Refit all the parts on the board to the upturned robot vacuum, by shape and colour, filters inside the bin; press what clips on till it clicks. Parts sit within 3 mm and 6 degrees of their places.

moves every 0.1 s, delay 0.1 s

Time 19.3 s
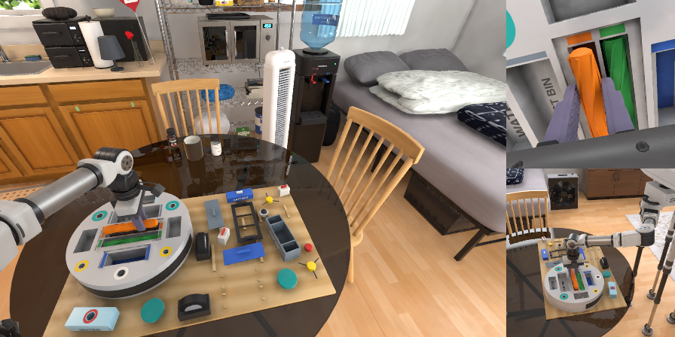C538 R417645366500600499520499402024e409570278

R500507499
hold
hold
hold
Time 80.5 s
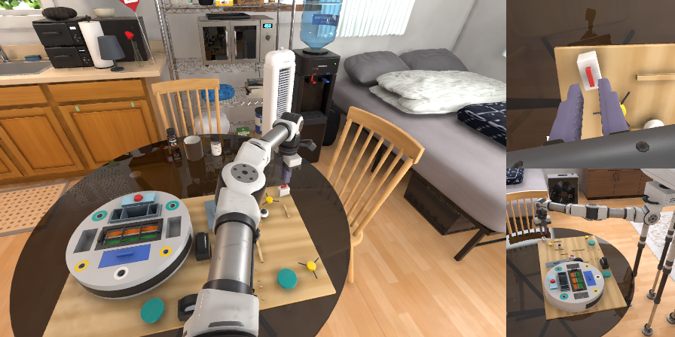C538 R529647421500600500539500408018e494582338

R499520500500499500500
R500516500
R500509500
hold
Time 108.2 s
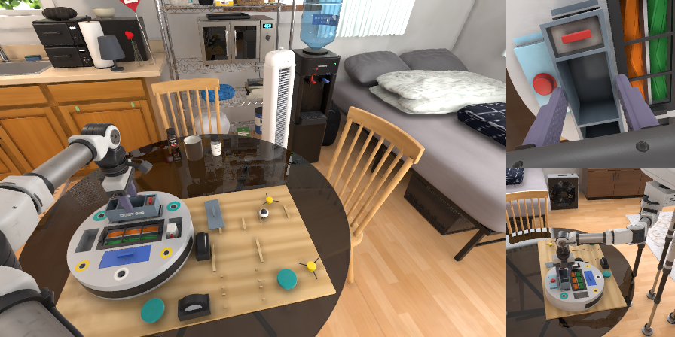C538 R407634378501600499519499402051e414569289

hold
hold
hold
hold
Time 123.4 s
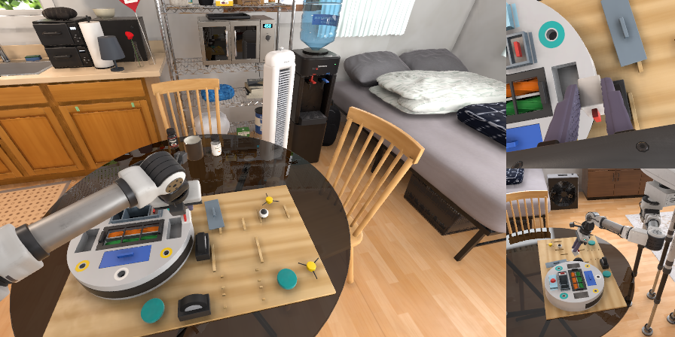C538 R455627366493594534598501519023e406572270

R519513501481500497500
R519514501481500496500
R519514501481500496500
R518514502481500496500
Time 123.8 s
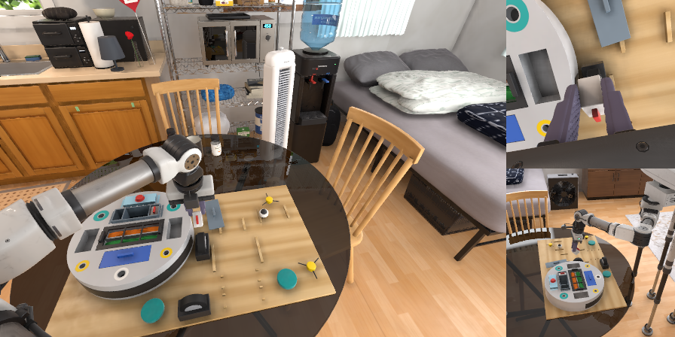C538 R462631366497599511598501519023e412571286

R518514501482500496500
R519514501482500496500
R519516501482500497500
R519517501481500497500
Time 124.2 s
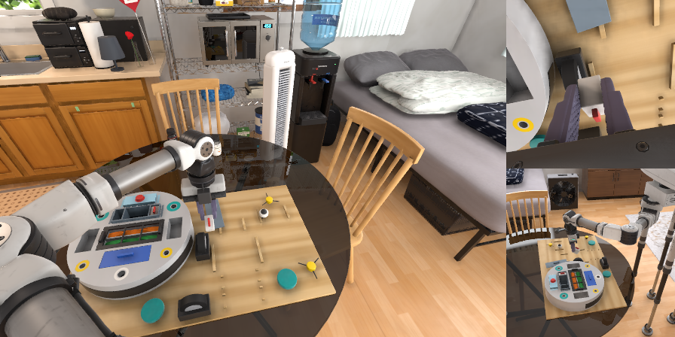C538 R469637367503599484598500519023e420575300

R518518501482500497500
R518519502482500496500
R517522502483500496500
R517524501483500497500e527516527
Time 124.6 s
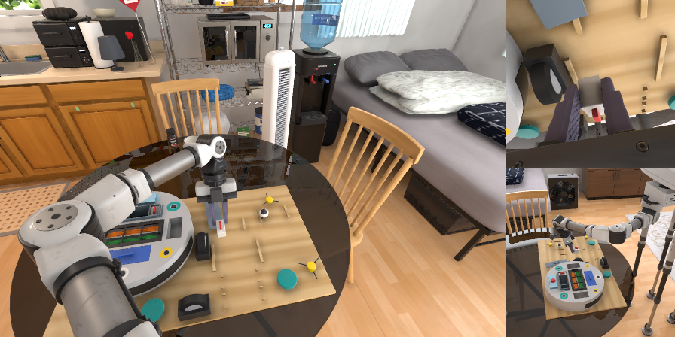C538 R477645367508591459598500519023e430582313

R515526501485500498500e528511525
R512525502488500498500e525511520
R508521501492500498500e518514514
R505516500495500499500
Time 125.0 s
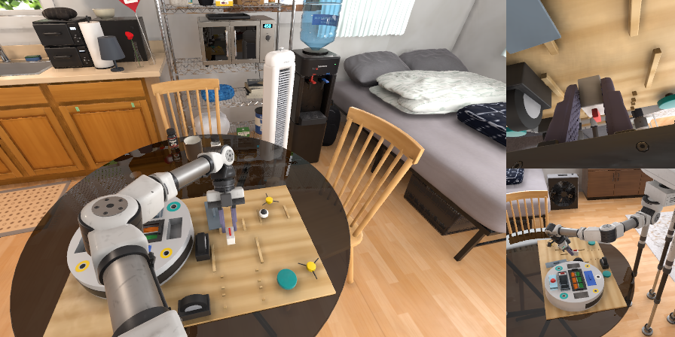C538 R482656368511582443598500519023e440588321

R502509500
hold
R500500500
hold
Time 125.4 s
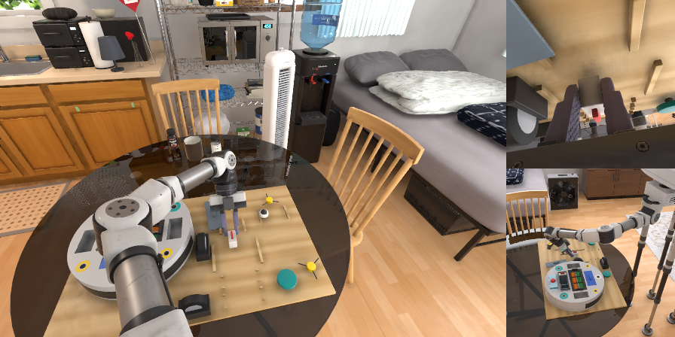C538 R482658368511581442598501519023e441589322

hold
hold
hold
hold
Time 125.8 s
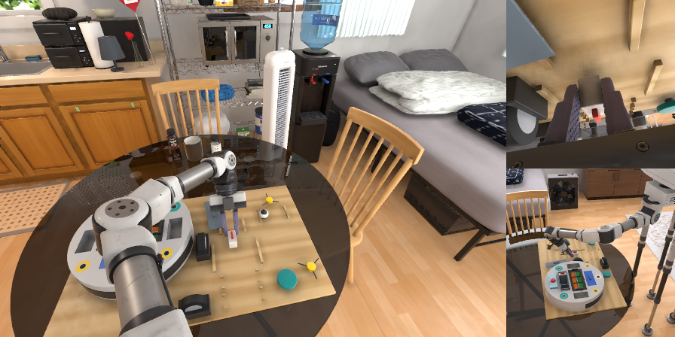C538 R482658368511581442598501519023e441589322

hold
R500504500
R500507500499500499500
R500509500
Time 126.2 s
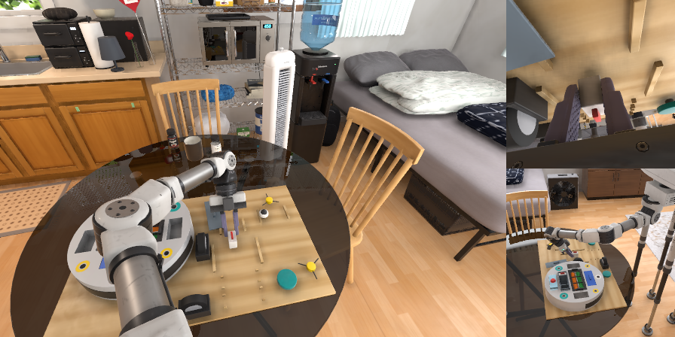C538 R482659368511580441598500519023e442590322

R500507500
R500504500
R500502500500500500515
hold
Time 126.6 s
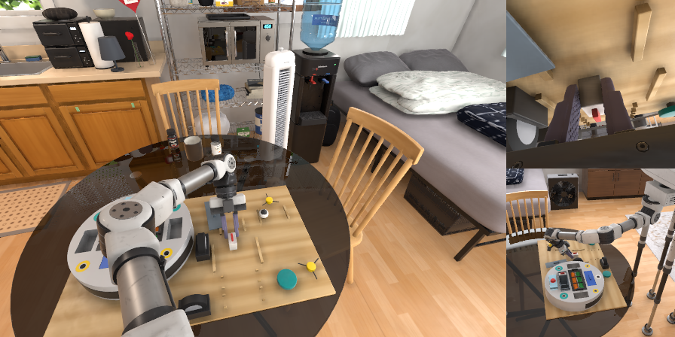C538 R482661368511580441598500519023e442591322

hold
hold
hold
hold
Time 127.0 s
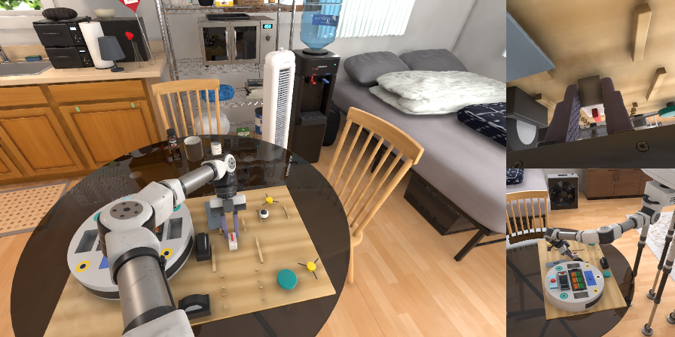C538 R482661368511580441598500519037e442592322

hold
hold
hold
hold
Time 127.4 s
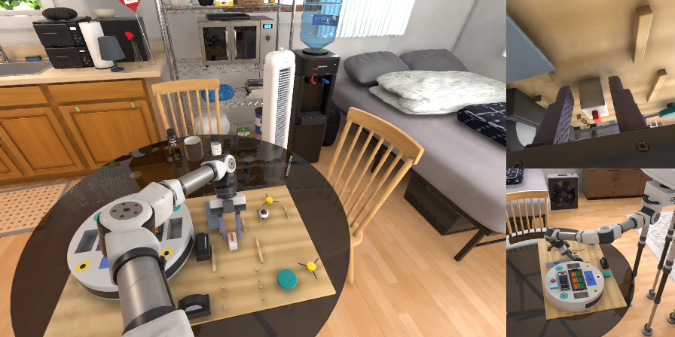C538 R482661368511580441598500519038e442592322

hold
hold
hold
R500489500501500500500
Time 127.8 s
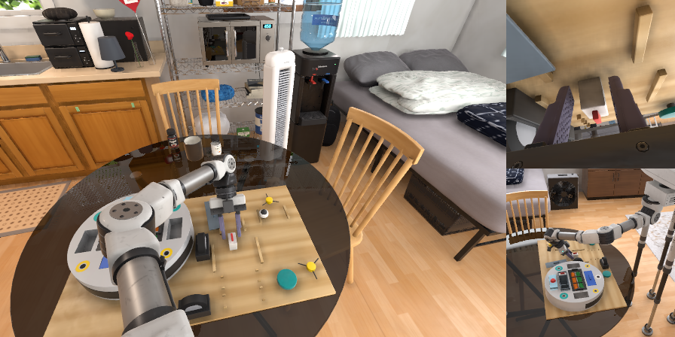C538 R482661368511580441598500519038e442592322

R500478500e495480497
R500471499504500501500e491469495
R500470498508500502500e486467489
R500474496513500502500
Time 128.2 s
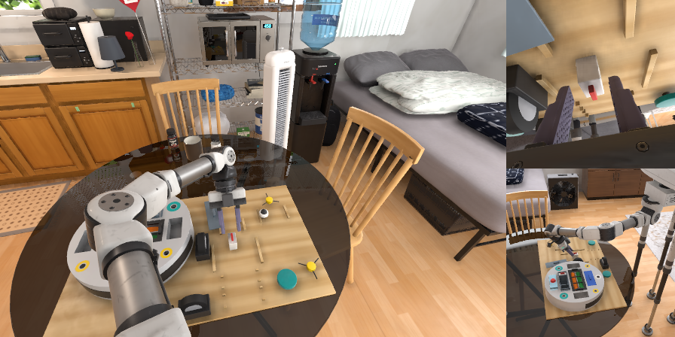C538 R482651367510584446598500519038e439581320

R501480496516500503480
R501487496518499503500
R501492495518499503500
R500497495518500504500
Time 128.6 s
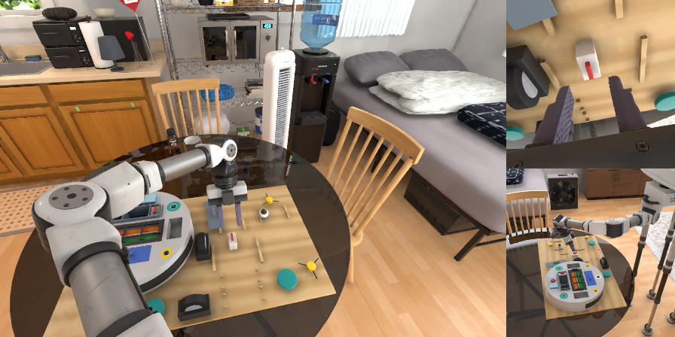C538 R483645365506595468598500520033e430571311

R501499496519500504500
R501502496518500503500
R500504496515500503500
R500505497511500502500
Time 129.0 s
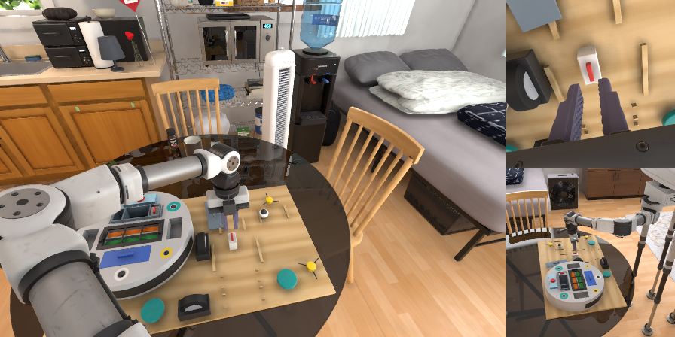C538 R483646364501600495598500519018e424566303

R501506498507500501500
R500505499504500500500
hold
hold
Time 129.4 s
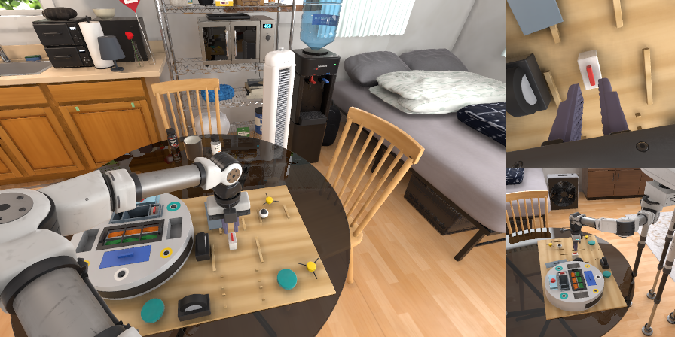C538 R483647363500600500598500519018e422565301

hold
hold
hold
R500510500
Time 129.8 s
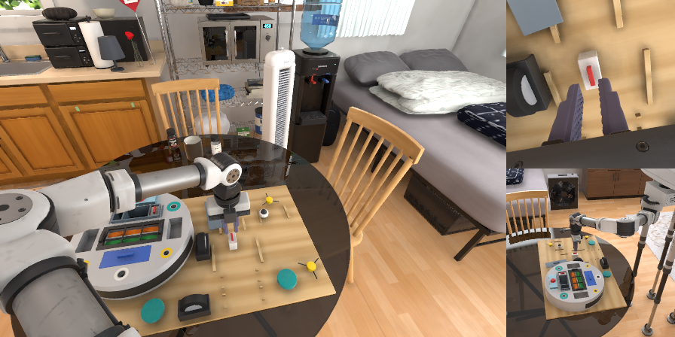C538 R483647363500600500598500519018e422565301

R500519500500499500500
R500522500
R500517500
R501509499
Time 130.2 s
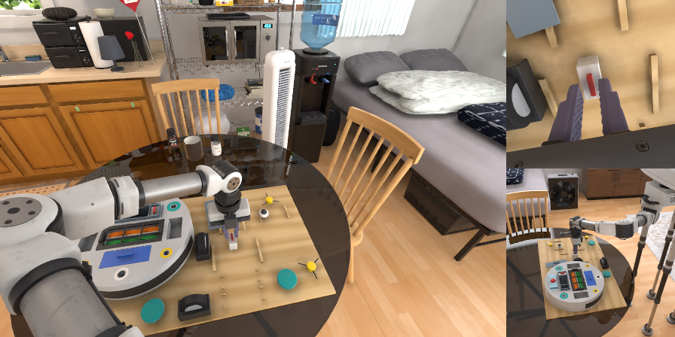C538 R483655363500600500598500520018e422569302

hold
R500500500
R499500500500500500482
hold
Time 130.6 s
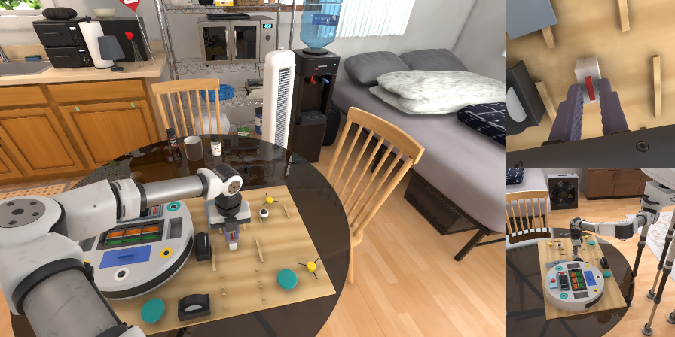C538 R483655363500600500598500520018e422569302

R500500500
hold
hold
hold
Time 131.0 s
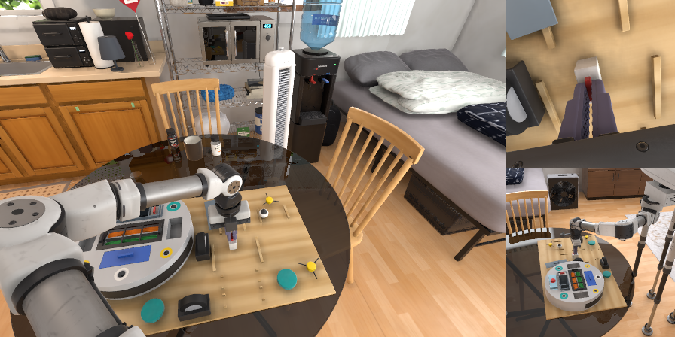C538 R483655363500600500598500520005e422569302

hold
hold
hold
hold
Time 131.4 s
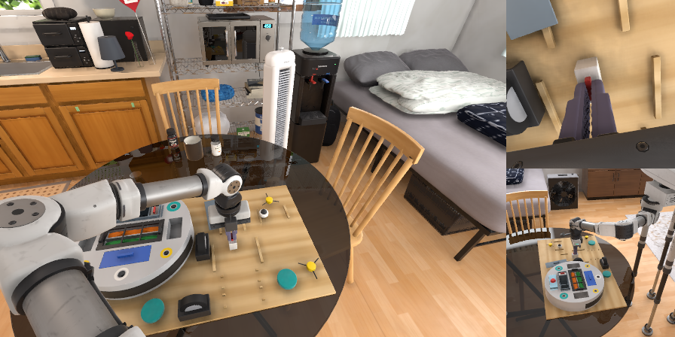C538 R483655363500600500598500520005e422569302

hold
hold
R499490500
R496479501
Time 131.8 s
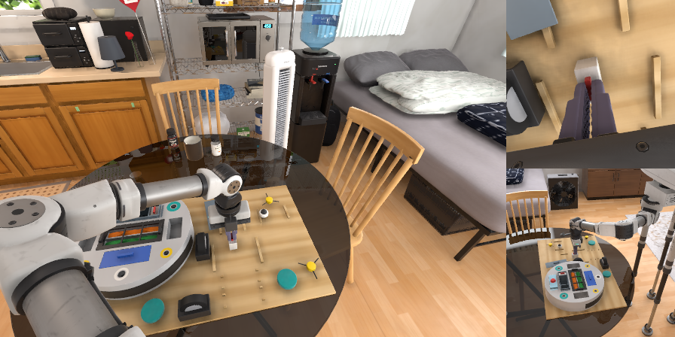C538 R483654363500600500598500520005e422569302

R488468502
R478464503
R465465505
R455469507
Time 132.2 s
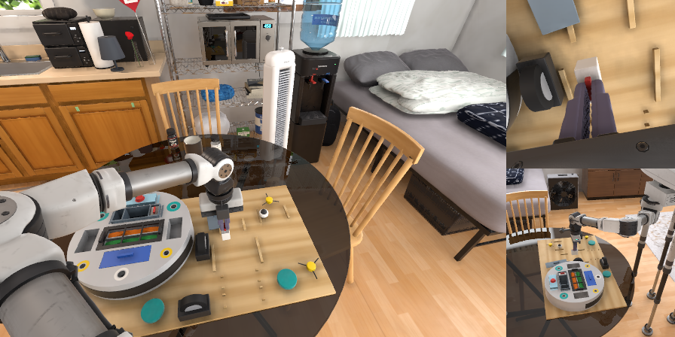C538 R474640364500600500598500520005e419562296

R449476507
R445482508500501501500
R444487508
R443490508
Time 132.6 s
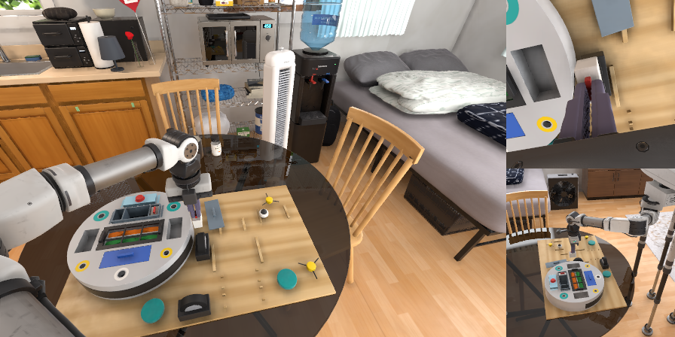C538 R452632367500600500598500519005e415560287

R443493508
R442496508
R442497508
R442498508500500501500
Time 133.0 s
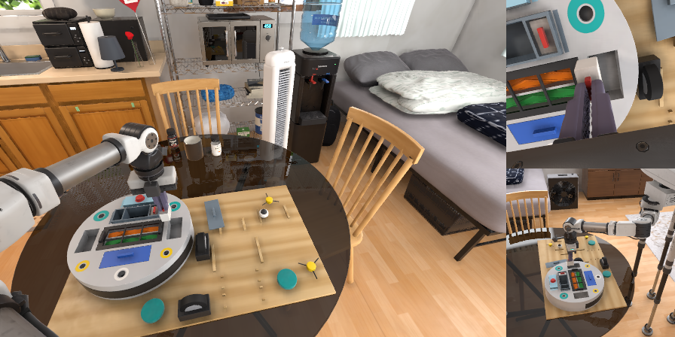C538 R429630371500600500598500519005e413562283

R442500508
R443501509500501501500
R446503508
R452504507
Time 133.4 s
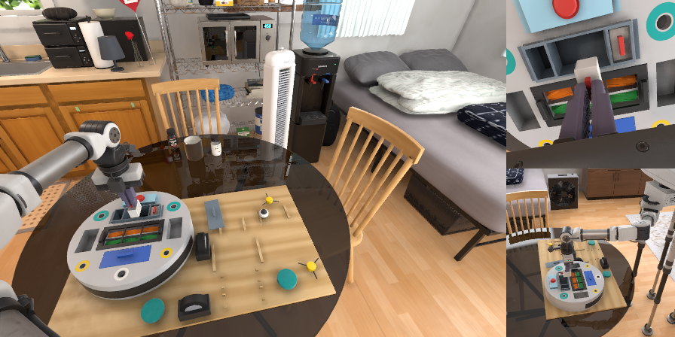C538 R403630374500600499598500518005e413566285

R465506505
R477506504
R489505502
R496502501500500501500
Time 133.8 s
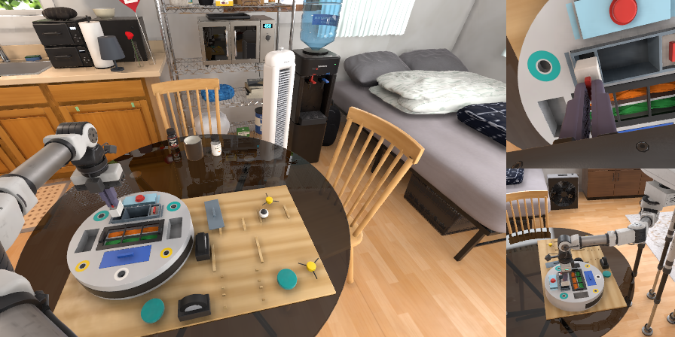C538 R394632375500600499598500518005e414569288

hold
hold
hold
hold
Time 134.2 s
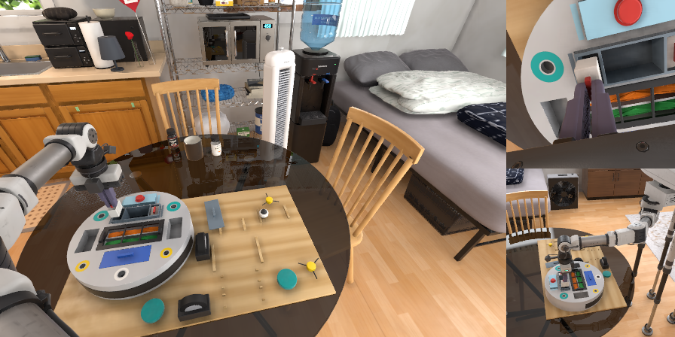C538 R394632376499600499598501518005e414569288

hold
R501503500
R501506500
R500508500
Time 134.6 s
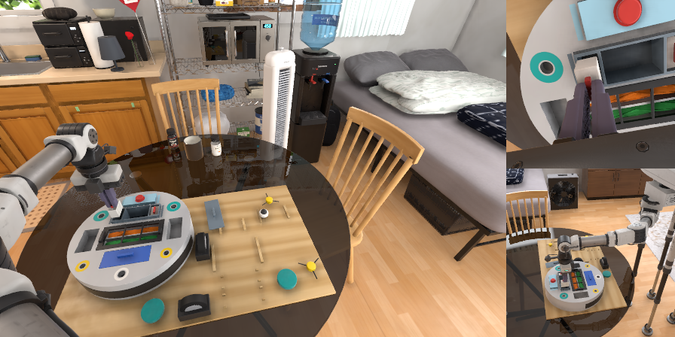C538 R395633376499600499598501518005e413569288

R500508500
R500509500
R500511500
R500512500
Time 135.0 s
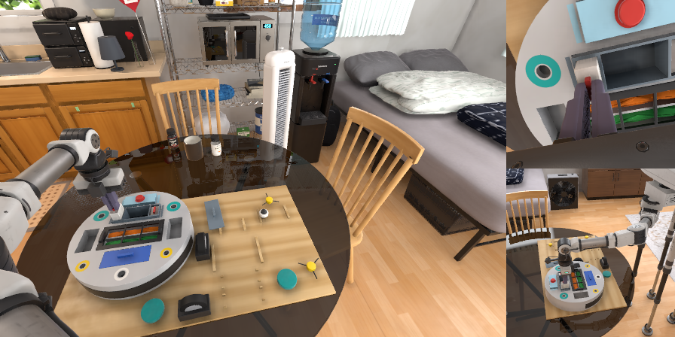C538 R394637376499600499598501518005e413571288

R500513500
R500514500
R500515500
R500515500
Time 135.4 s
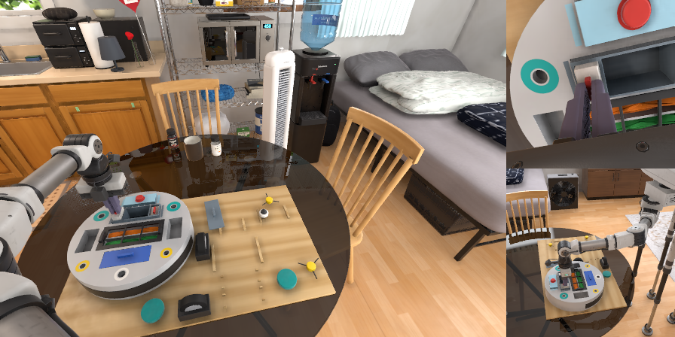C538 R394642376499600500598501518005e413573288

R500514500
R500510499
hold
hold
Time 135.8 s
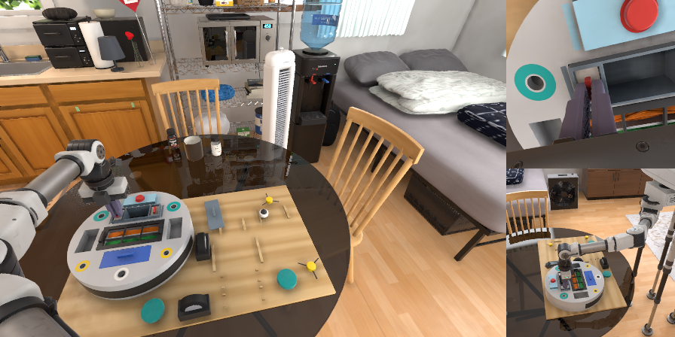C538 R394644376499600500598501518005e413574288

R500502500
R500500500500500500510
R500500500500500500508
hold
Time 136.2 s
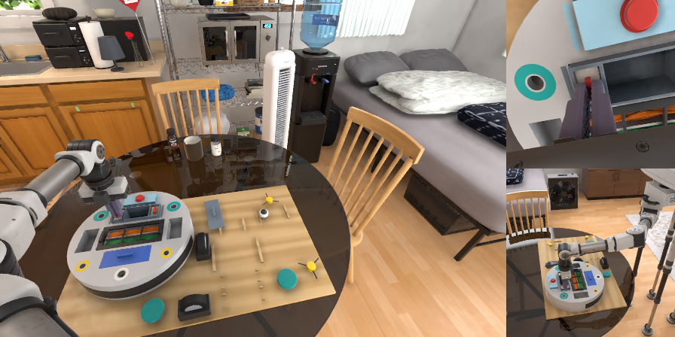C538 R394644376499600500598501518005e413574288

hold
R500500500
R500496500
R500493500
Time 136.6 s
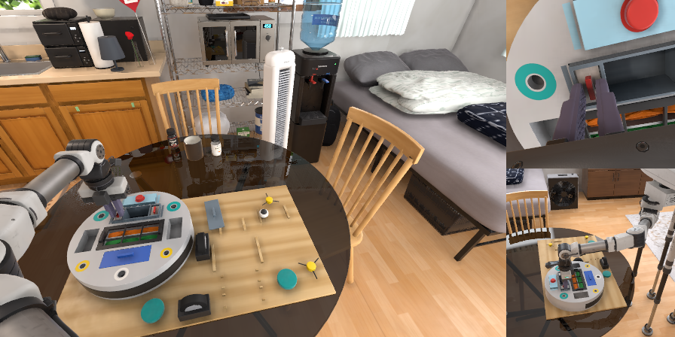C538 R394643376499600500598501518013e413574288

R500492500
R500495500
hold
hold
